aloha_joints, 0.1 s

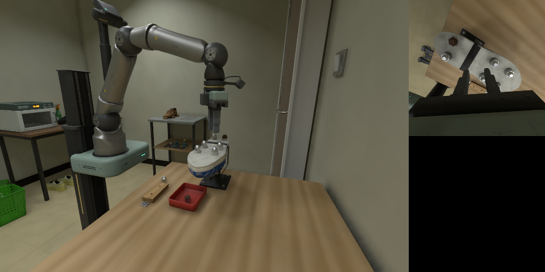R joints 15 27 6 81 -3 72 135, 592 -108 221, 0 0 -100, 58 -81 0, 30. Torso joints 449. Base. Camera 742 -694 348, -29 92 -25, 95 30 1
[0.268, 0.480, 0.108, 1.406, -0.050, 1.258, 2.361, 0.27, 0.449, 0.000, 0.000, 0.000]

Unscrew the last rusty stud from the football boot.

[0.167, 0.505, 0.098, 1.368, -0.048, 1.269, 2.528, 0.27, 0.449, 0.000, 0.000, 0.000]
